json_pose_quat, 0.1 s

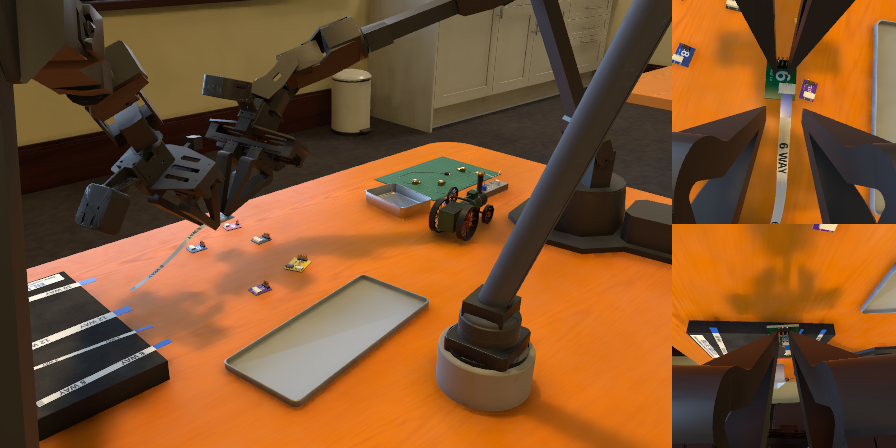R 366 15 856, -2 67 -74, -100 -2 1, 7. L 363 57 847, -6 -50 -87, -100 -1 7, 24. Camera -223 553 1182, 55 -72 -41, -79 -61 1
{"right": {"position": [0.366, 0.015, 0.856], "rotation": [0.248, -0.665, 0.656, 0.258], "gripper": 0.007}, "left": {"position": [0.363, 0.057, 0.847], "rotation": [0.205, 0.693, -0.673, 0.158], "gripper": 0.024}}

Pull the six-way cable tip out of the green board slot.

{"right": {"gripper": 0.002}, "left": {"position": [0.363, 0.055, 0.843], "rotation": [0.204, 0.693, -0.673, 0.158]}}
